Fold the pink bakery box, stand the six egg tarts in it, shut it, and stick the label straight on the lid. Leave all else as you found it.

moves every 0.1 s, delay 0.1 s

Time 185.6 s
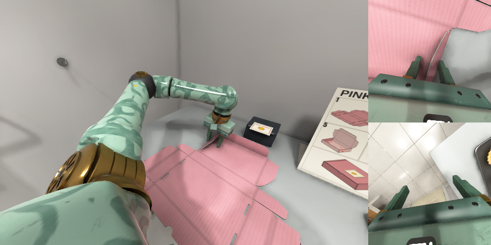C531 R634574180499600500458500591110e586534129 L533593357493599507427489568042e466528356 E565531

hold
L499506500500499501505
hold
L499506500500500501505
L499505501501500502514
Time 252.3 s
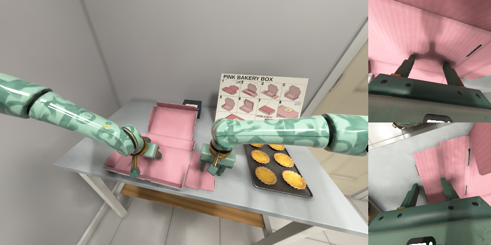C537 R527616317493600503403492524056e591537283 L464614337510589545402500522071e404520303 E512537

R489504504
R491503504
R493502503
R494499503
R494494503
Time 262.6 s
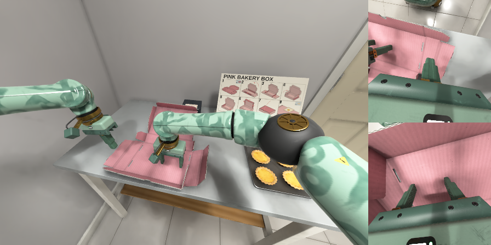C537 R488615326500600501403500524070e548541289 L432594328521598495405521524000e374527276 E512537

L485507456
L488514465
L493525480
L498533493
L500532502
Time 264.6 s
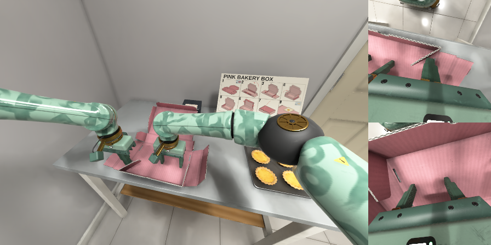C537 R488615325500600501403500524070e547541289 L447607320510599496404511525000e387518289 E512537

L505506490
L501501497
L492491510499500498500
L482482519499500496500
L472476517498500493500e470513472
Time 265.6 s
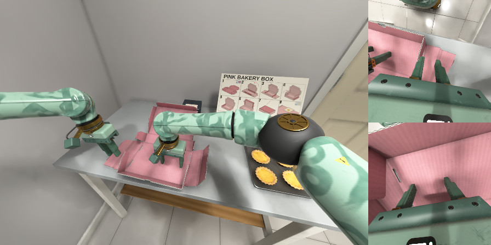C537 R488615326500600501403500524070e548541289 L433597325518598495405519524039e376523277 E512537

L481520541501500507500
L486525532502500506500
L491532518
L497534507e505515512
L500527502501500501500
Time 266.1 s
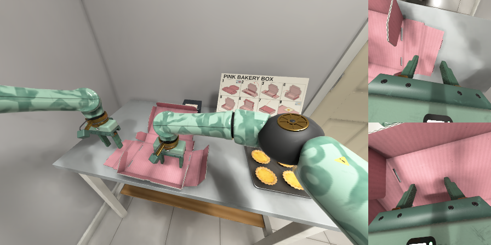C537 R488615325500600501403500524070e548541289 L424607342509599496404510525055e384523288 E512537

L501516500
L501508500
L500506500
hold
hold
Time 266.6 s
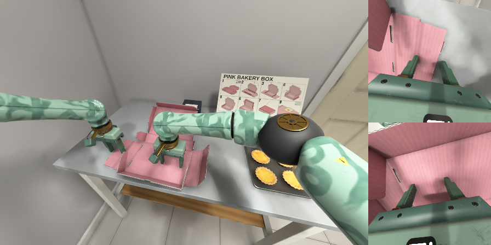C537 R488616326500600501403500524070e548541289 L424616342509600497404509525055e385527290 E512537

L504502499
L509501498
L511501497
L509501498
L505500498
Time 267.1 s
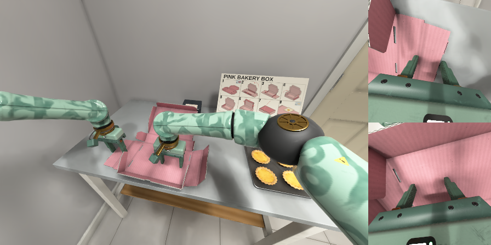C537 R488616326500600501403500524070e548541289 L426616342508600497403508525055e386526291 E512537

L505499499
L505496499
L506492498
L508488498
L509486498
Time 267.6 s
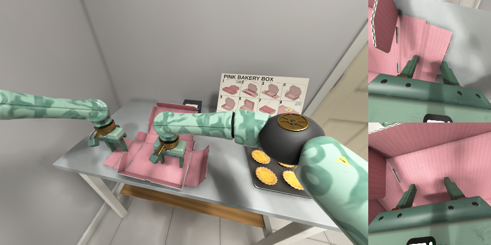C537 R488615325500600501403500524070e548541289 L427614341507600497403508525056e387525291 E512537

L511485497
L512485497
L514487497
L511489498
L506493498
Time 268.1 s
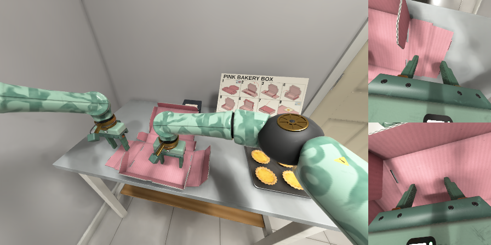C537 R487616325500600501403500524070e547541289 L432607340508600497403508525055e387521290 E512537

hold
hold
hold
hold
L500500501
L500501502
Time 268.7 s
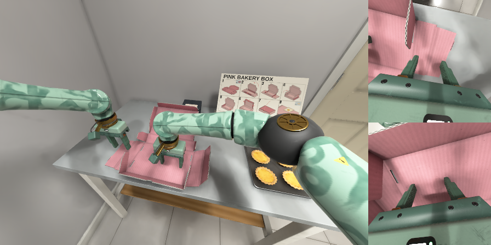C537 R488616325500600501403500524070e548541289 L433605340509600497404509525055e388520290 E512537

hold
hold
hold
L494515503501500503534
L490529505501500506500
L492528504
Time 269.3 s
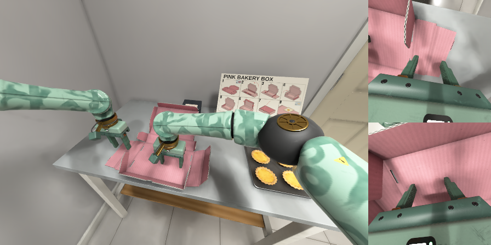C537 R488616326500600501403500524070e548541290 L433607341507600498403508525066e388521291 E512537

L497515502e501508504
L499508501501500500500e499508502
L500507500
L500506500
L500507500500500500495
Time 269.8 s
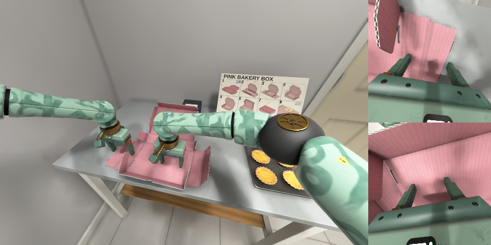C537 R488615325500600501403500524070e548541289 L430616342503600499403503525089e390524294 E512537

L502508499
L502508499499500499495
hold
L501509499499500499495
hold
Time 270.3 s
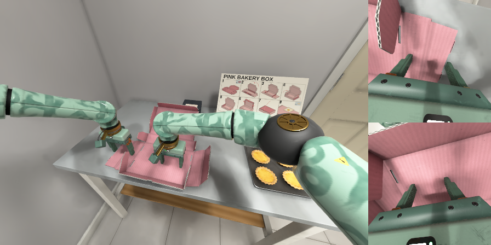C537 R488615326500600501403500524070e548541290 L431616342503600498403503525083e390524295 E512537

L501509499500500499495
hold
L500509499499500499495
hold
L501509499
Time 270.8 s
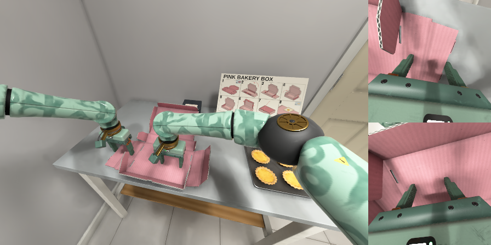C537 R488615326500600501403500524070e548541290 L431616342503600499403503525076e390524294 E512537

L502509499500500500495
hold
hold
hold
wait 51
L502506499502500509504
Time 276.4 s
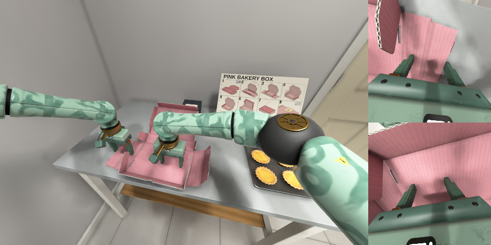C537 R488615326500600501403500524070e548541290 L431616342503600499403503525075e390524294 E512537

L503503499504500519500
L505500498506500530500e544482525
L507500497507500533500e550491528
L506503498505501523504e535499520
L504508499502501509504
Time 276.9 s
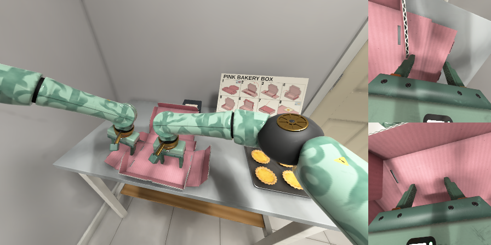C537 R488615326500600501403500524070e547541290 L432612342463592509410462522070e405516302 E512537

L502511499499501501504
L501512499499501500500
L501512499499501500504
hold
hold
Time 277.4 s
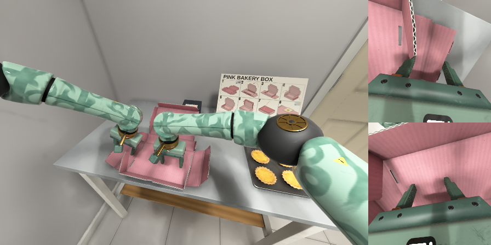C537 R488616326500600501403500524070e547541290 L432611342460591510412458522068e409516304 E512537

hold
hold
hold
hold
hold
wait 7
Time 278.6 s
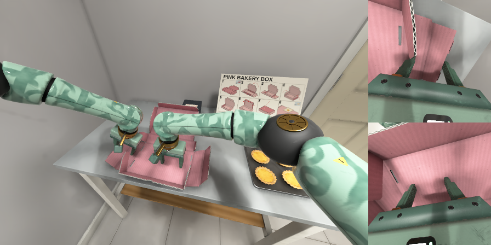C537 R488616326500600501403500524070e548541290 L432611342460591510412458522068e409516304 E512537

hold
L498509500496501490510
L495507500494501480508
L495509500493500474500
L494508500493500475500
L495506501495500478500
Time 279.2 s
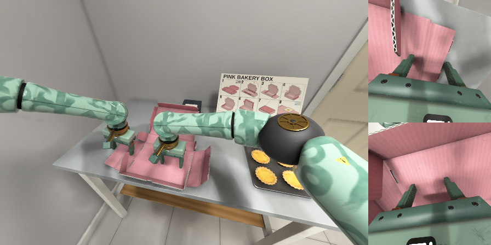C537 R488615325500600500403500524070e548541289 L430613341485599503404485524076e396521298 E512537

L497504501496500483500
L502501500497500489500
L505498499498500494500
L506495499499500497500e497502498
L506492499500500499496
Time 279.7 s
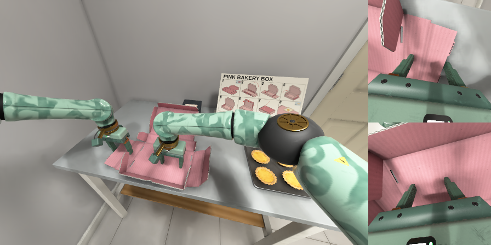C537 R488616325500600500403500524070e548541289 L431614341508600497403509524076e386527292 E512537

L507490499
L509489498500500500489
L509490498
L510491497500501499491
L514488495
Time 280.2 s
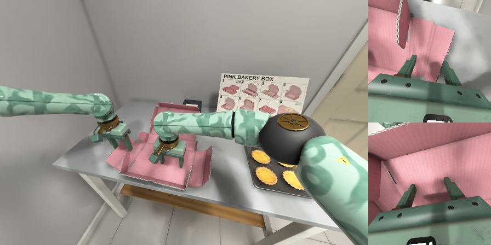C537 R488615325500600500403500524070e548541289 L433608340508600497403508524056e387525291 E512537

L519485493499500499500
L523484492
L524486493499500499494
L525486493499500497500
L525487494499500496495e505496503
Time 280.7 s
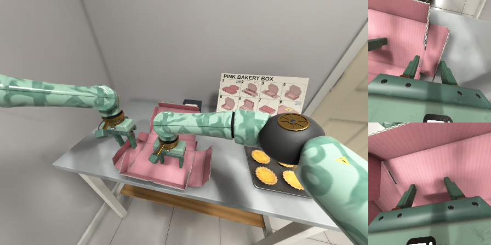C537 R488615325500600500403500524070e548541289 L443600337509600497404509525050e390520292 E512537

L527489493498500495500
L526492493498500495500
L517495496
hold
L501501500
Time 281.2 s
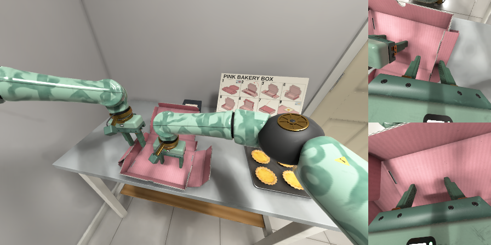C537 R488615325500600501403500524070e548541289 L454596334515599495404515524045e393517294 E512537

hold
L497501501
L479497506
L460493510500500500497
L450490512
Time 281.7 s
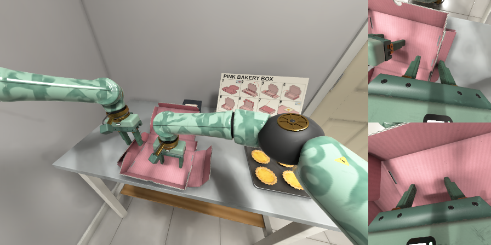C537 R487615325500600500403500524070e547541289 L448594336515599495404516524045e391518293 E512537

R500503500500499500503 L448490510501500503478e478510481
R501488500500493501500 L444495506502500510500
R503471500500486501506 L444500502504500515500
R506457500500475501500 L463501499503500511500
R508454500499466502506 L485500499
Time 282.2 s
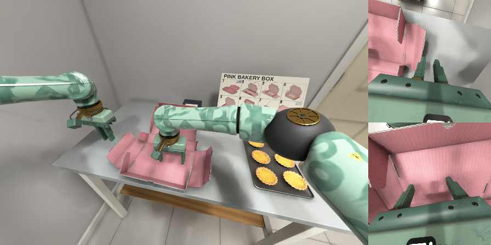C538 R488608325499600500401499511079e550538289 L422592339503600499403503524020e381521282 E512537

R511452501498461502500 L497500500500500502500
R514453502498461502506
R516459502498461501500
R520470502498460501506
R527484504499460502500
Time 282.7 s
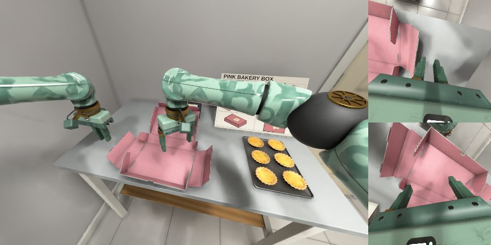C537 R495585326496600496417495445097e557531289 L420592339500600499403501524020e380521282 E512537

R533497506499461502507
R535511506498461501500
R531519505498463501500
R519516503499476501500
hold
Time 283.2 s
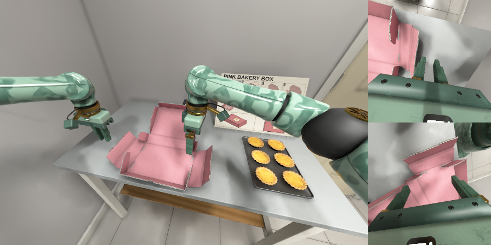C538 R511587329497600491470490405104e569538289 L420592339500600499403500524020e380521281 E512537

hold
R500500499
hold
hold
hold
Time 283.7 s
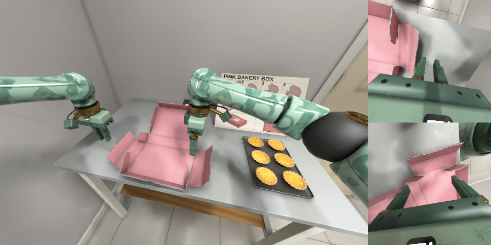C538 R511588329497600491473491404104e570540289 L420592339500600499403500524020e380521281 E512537

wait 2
R500512499500499500500
R501523498
R501524497500499500500 L500500499
R500515496
R498507492499500500500
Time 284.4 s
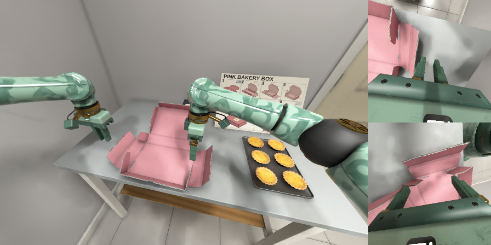C538 R512595328497600491474491404104e570545289 L420592339500600499403500524020e380521281 E512537

R497503488498500501500 L500499499
R497504486496500501500
R497504485494500501500
R497506486493500502500
R497507486492500502503
